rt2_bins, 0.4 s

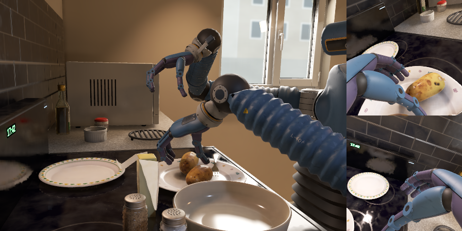R 742 -40 217, 27 40 -88, 95 -26 17, 88, tips 15 -10 141, 23 93 142, 6 93 142, -10 94 137. L 726 152 52, -15 -39 -91, -90 44 -4, 77, tips 15 5 142, 23 -87 142, 6 -87 142, -10 -87 137. Camera 936 889 287, -22 -96 -16, -98 22 2

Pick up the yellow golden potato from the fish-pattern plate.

0 128 128 128 128 128 128 61 128 128 128 128 128 128 128 128 128 128 128 128 125 121 111 128 128 128 120 128 123 129 128 133 128 128 133 128 128 133 128
